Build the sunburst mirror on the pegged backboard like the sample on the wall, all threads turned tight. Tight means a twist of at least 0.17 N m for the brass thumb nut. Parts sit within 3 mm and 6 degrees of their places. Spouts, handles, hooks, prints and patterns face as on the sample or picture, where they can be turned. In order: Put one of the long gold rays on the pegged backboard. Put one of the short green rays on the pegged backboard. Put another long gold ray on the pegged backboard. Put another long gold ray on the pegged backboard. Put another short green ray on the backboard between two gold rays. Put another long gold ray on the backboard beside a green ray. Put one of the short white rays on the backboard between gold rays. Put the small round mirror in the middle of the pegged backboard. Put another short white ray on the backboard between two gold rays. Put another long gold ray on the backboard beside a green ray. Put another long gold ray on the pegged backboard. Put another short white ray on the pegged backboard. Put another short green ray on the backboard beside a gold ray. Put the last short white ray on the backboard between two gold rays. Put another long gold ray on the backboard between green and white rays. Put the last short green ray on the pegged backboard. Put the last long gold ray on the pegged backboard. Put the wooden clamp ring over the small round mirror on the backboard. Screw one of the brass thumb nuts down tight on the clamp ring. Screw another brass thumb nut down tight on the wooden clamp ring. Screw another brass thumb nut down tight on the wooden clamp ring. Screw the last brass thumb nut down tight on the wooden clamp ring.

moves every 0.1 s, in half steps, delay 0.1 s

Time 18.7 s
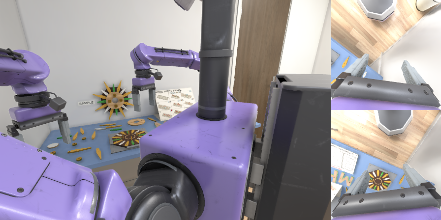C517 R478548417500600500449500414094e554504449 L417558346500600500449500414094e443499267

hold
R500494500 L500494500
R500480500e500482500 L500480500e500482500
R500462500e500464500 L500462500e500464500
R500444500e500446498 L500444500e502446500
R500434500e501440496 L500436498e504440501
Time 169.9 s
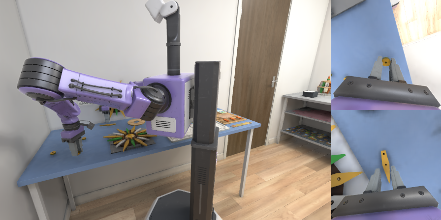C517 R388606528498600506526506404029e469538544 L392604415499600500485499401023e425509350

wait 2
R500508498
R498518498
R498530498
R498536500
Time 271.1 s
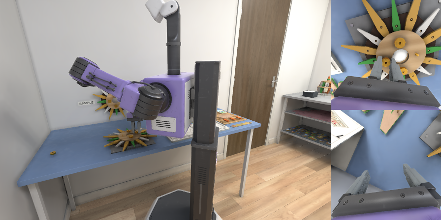C517 R455597544500600500463500407094e534532571 L453604473500600500401500513023e421509407

L500504498500640500500
L500504498500644500500e475562482
L500504498500644500500
L500504498500644500500e481562483
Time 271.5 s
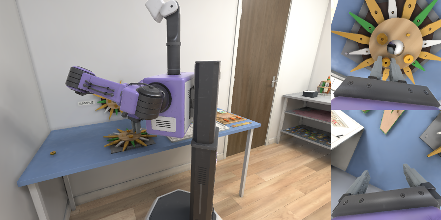C517 R455597544500600500463500407094e534532571 L453604473500600500447500585023e417517404

L500504498500646500500
L500504498500646500500e486556482
L500504498500646500500
L500504498500644500500e492554490
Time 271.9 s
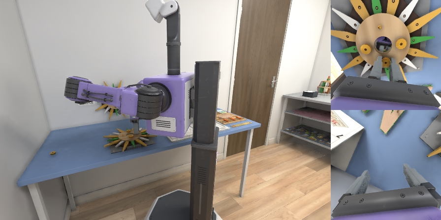C517 R455597544500600500463500407094e534532571 L453604473500600500514500599023e415525402

L500504498500644498500
L500504498500644498500e494554488
L500504498500646498500
L500504498500646500500e498550491
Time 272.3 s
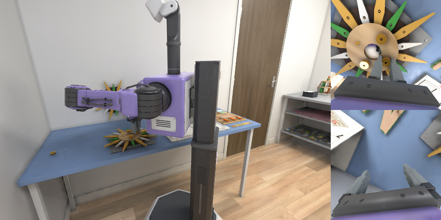C517 R455597544500600500463500407094e534532571 L453604473500600500581500559023e414533401

L500504498500646500500
L500504498500644500500e500554490
L500504498500644498500
L500504498500644498500e504554491
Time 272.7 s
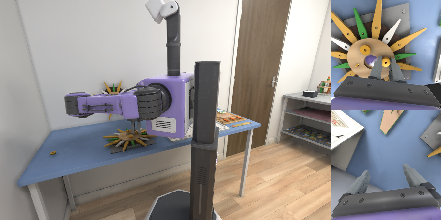C517 R455597544500600500463500407094e534532571 L453604473500600500598500482023e414540400

L500504498500638500500
L500504498500602500500
hold
hold
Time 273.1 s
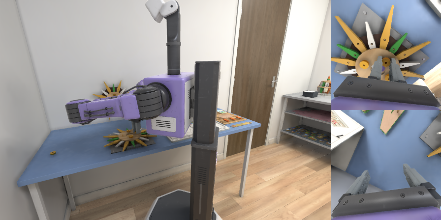C517 R455597544500600500463500407094e534532571 L453604473500600500570500428023e415545399

hold
hold
hold
L500504498500498500510
L500504498500498500508
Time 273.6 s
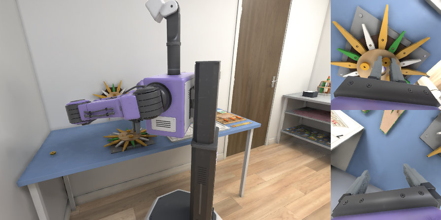C517 R455597544500600500463500407094e534532571 L453604473500600500568500427029e415546399

L500500500
L500496500500494500500
L500496500500458500500e498492500
L500496500500414498500
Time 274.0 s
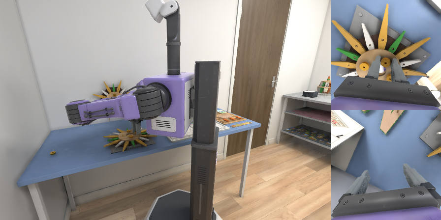C517 R455597544500600500463500407094e534532571 L453604473500600500570500428031e415545399

L500498500500378498500e497470503
L500498502500362500500
L500500500500358500500e498454508
L500500500500358500500e499456506
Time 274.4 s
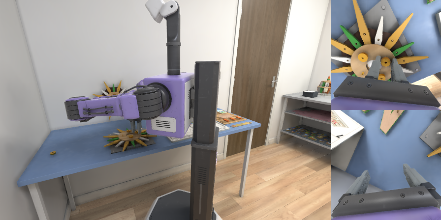C517 R455597544500600500463500407094e534532571 L453604473500600500600500494031e414539400

L500500500500356500500
L500500500500356500500e501456506
L500500500500356500500
L500500500500358498500e503456505
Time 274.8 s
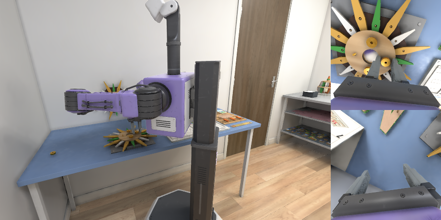C517 R455597544500600500463500407094e534532571 L453604473500600500574500567031e414532401

L500498500500358498500e508454512
L500500500500358498500e508456510
L500500500498356500500e509452512
L500500500498356500500
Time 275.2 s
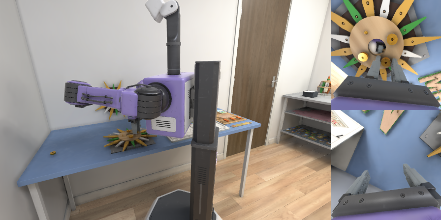C517 R455597544500600500463500407094e534532571 L453604473500600501504499600031e415524402

L500498500498356500500e513448513
L500498500500358500500
L500500500500358500500e517450514
L500500498500358500500e519450515
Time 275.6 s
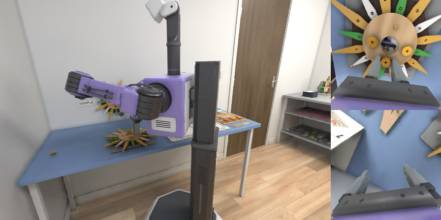C517 R455597544500600500463500407094e534532571 L453604473500600501431499572031e418515405

L500500498500356500500
L500500500500356500500e526448520
L500500500500356500500
L500500500500358498500e532448522
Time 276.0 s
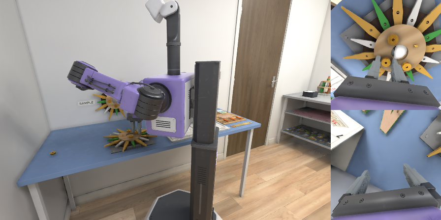C517 R455597544500600500463500407094e534532571 L453604473499600500401499510031e422507408

L500498500500358498500e538446523
L500498500500358500500e538448521
L500500498498356500500
L500500500500356500500e549448528
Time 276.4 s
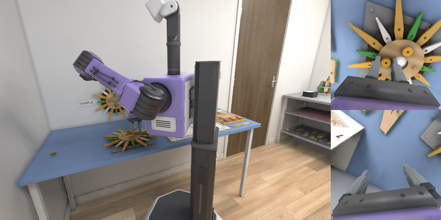C517 R455597544500600500463500407094e534532571 L453604473499600500430499429031e428498412

L500500500500356500500
L498500500500358500500e557452528
L500500500500358500500
L500500500500366500500e558460526
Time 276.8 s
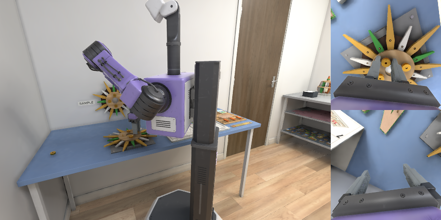C517 R455597544500600500463500407094e534532571 L453604473499600499493499400031e438490417

L500500500500404500500
L500500500500456500489
L500500500500528500500
L500500500500586500500e457524480
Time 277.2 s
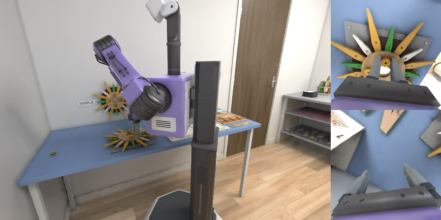C517 R455597544500600500463500407094e534532571 L453604473500600499541499409024e443487419

L500500500500624500500
L500500500500638498500e434548466
L500500500500642498500
L500500500500642498500e440556466
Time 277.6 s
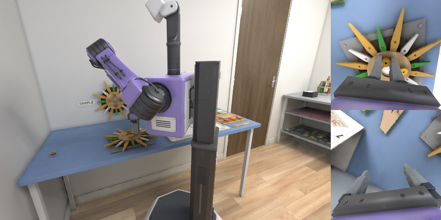C517 R455597544500600500463500407094e534532571 L453604473499600499478499402024e433493415

L500500500500644500500
L500500500500644500500e448560469
L500500500500642498500
L500500502500642498500e455562471
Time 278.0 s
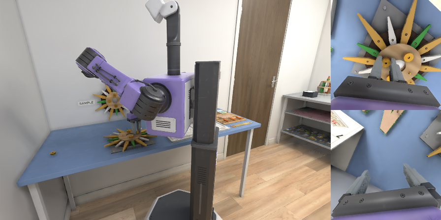C517 R455597544500600500463500407094e534532571 L453604473499600500415499448024e425502410

L500500502500642498500
L500500502500644500500e465562475
L500500502500644500500
L502500500500642498500
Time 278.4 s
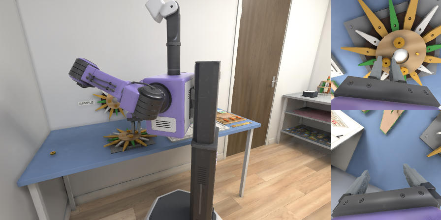C517 R455597544500600500463500407094e534532571 L453604473499600500403499525024e420511406

L502500500500642498500e478554481
L502500500500642498500
L502500500500644500500e482556481
L502500500500644500500
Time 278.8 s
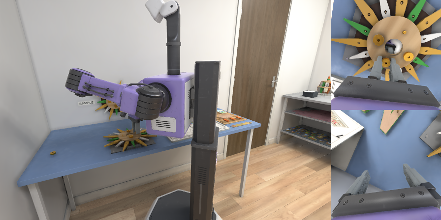C517 R455597544500600500463500407094e534532571 L453604473500600500450500586024e417519404

L502500500500644500500e487554485
L502500500500642500500
L502500500500642500500e491554488
L502500500500642500500
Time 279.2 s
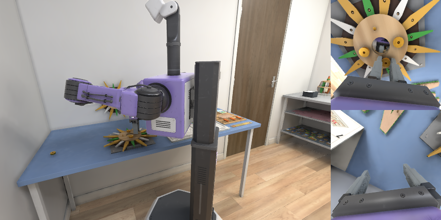C517 R455597544500600500463500407094e534532571 L453604473500600500536500593024e415528402

L502500498500644500500e496552491
L502500498500644500500
L502500498500644500500e499550494
L500500498500644500500
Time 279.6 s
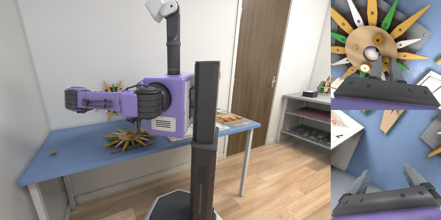C517 R455597544500600500463500407094e534532571 L453604473500600500588500548024e414535400

L500500498500644500500e502550492
L500500498500642500500
L500500498500642500500e504546493
L500500498500636500500
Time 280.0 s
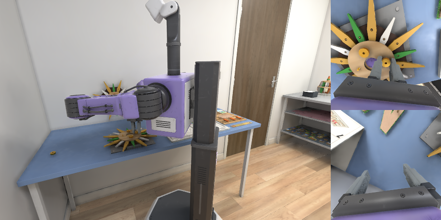C517 R455597544500600500463500407094e534532571 L453605473500600500595500470024e414543399

L500500498500600500500
hold
L498500498500520500500
hold
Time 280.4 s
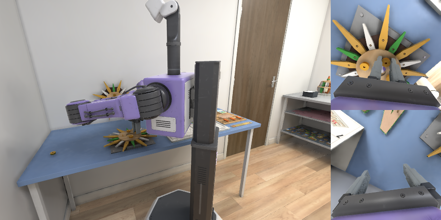C517 R455597544500600500463500407094e534532571 L453605473500600500567500426024e415546399

hold
hold
L498500498500496500510
L498500498500488500508e502502502
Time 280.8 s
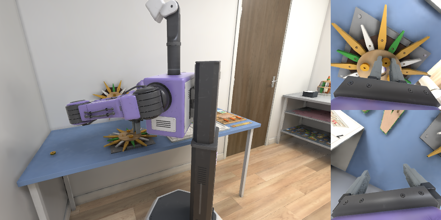C517 R455597544500600500463500407094e534532571 L453605473500600499566500425029e415546399

L500500500500452500500
L502500500500410500500e497478503
L502498500500376500500
L502498500500362500500e497460505
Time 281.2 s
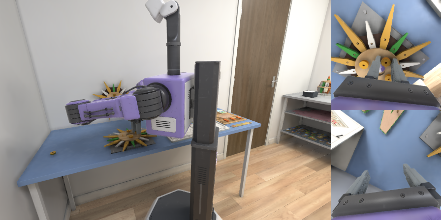C517 R455597544500600500463500407094e534532571 L453605473500600499585500447032e415543399

L500498500500358500500
L500500500500356500500e499460506
L500500500500356500500
L500500500500356500500e502460509
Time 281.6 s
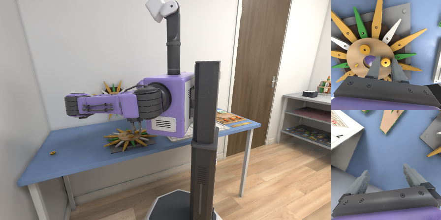C517 R455597544500600500463500407094e534532571 L453605473500600500597500524032e414536400

L500500500500358500500
L500500500500358500500e504458509
L500498500500358500500
L500500500500356500500e508454512
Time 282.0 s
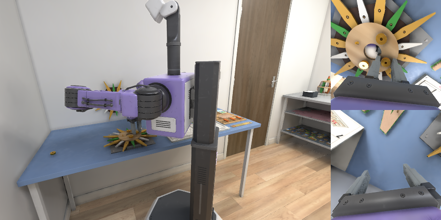C517 R455597544500600500463500407094e534532571 L453605473500600500551500586032e415529402

L500500500500356500500
L500500500500356498500e510454510
L500500500500356498500e512452511
L500498500500358498500e514454511
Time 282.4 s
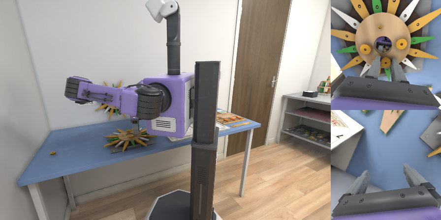C517 R455597544500600500463500407094e534532571 L453605473500600501474499596032e416520403

L500498500500358500500
L500498500498358500500e519448517
L500500498498356500500
L500500500500356500500e523452518
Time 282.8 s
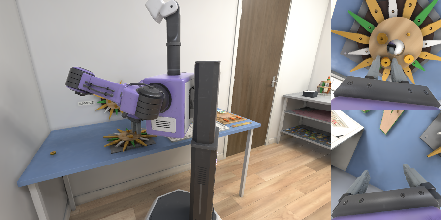C517 R455597544500600500463500407094e534532571 L453604473500600500408500540032e419512406

L498500500500356500500
L500500500500358500500e530448519
L500498500500358500500
L500500500500358500500e540446524
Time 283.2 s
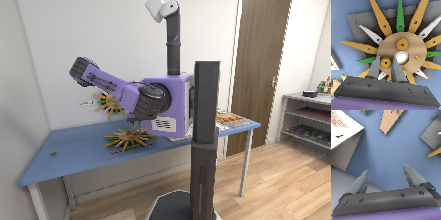C517 R455597544500600500463500407094e534532571 L453605473499600500404500471032e424503410

L500500500500356500500
L500500500500356498500e546450525
L500500500500356498500
L500500498500358500500e553452527
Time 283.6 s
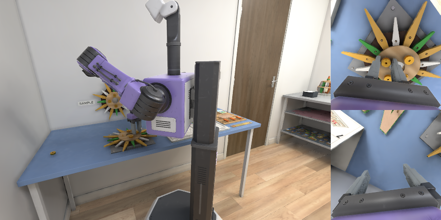C517 R455597544500600500463500407094e534532571 L453605473499600500454500411032e432494414

L500500498500358500500
L500498500500366500500
L498498500500404500500e541472520
L498498500500456500489
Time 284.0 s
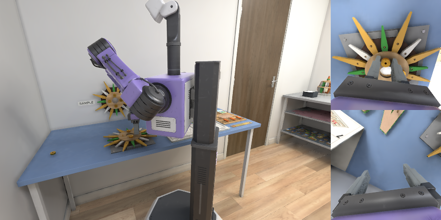C517 R455597544500600500463500407094e534532571 L453604473500600500536500407032e442487418

L500500500500528500500
L500502500500586500500e459528480
L500502500500624500500
L500502500500638500496e435550469
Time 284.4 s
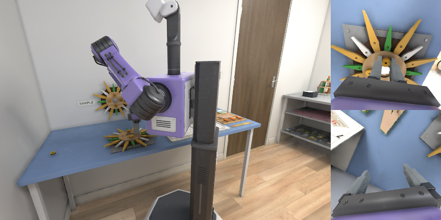C517 R455597544500600500463500407094e534532571 L453604473499600500517500402024e438490417

L500502500500644500500
L500502500500644500500e439558470
L500502500500644500500
L500502500500644498500e449562470
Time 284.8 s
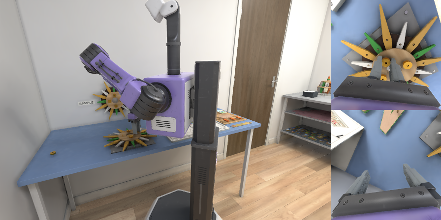C517 R455597544500600500463500407094e534532571 L453604473499600500442499418024e428498412

L500502500500644500500e455562473
L500502500500644500500
L500502500500644500500e466558478
L500502500500644500500e470560479
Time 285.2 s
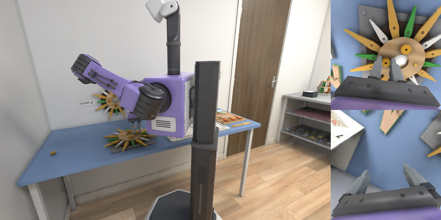C517 R455597544500600500463500407094e534532571 L453605473499600500401499485024e422507408

L500502500500644500500
L500502500500644500500e475560482
L502502500500644500500
L502502500500644500500e481558485
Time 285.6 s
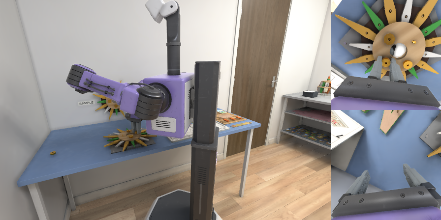C517 R455597544500600500463500407094e534532571 L453605473500600500420500560024e418516405

L502502500500644500500
L502502500500642500500e487556487
L502502500500642500500
L502502500500642500500e489554485
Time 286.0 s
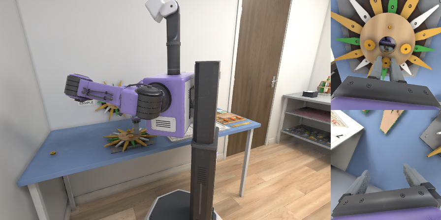C517 R455597544500600500463500407094e534532571 L453605473500600500487500599024e415524402

L502502500500644500500
L502502500500644500500e492556488
L502502500500644500500
L500502498500644500500e498552491
